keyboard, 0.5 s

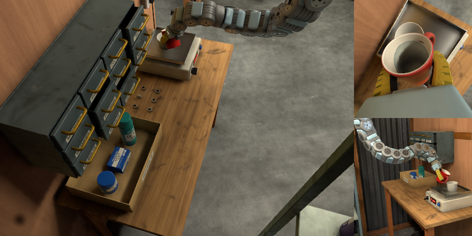R -38 1020 1215, -23 88 42, 87 -1 49, 73. Base. Camera 1222, 0 82 57, 100 1 0

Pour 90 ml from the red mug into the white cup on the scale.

> a5 r2 w9 k17 l9 x14
